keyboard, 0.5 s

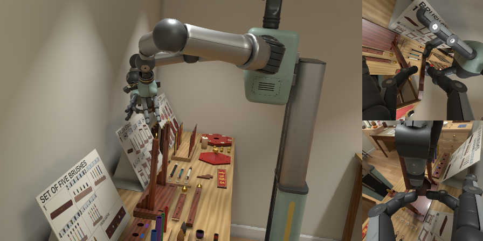R -117 383 1552, 35 50 -80, -93 9 -35, 14, tips 0 -18 129, 23 87 141, 0 13 131, -23 83 144. L -109 348 1534, 5 84 54, -30 -50 81, 18, tips 0 18 145, 23 -103 129, 0 -17 147, -23 -98 133. Base. Camera 743, 2 25 97, 100 -9 0

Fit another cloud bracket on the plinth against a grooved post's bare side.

R> x14 L> x18 thumb 0 -8 -1 middle 0 10 -2
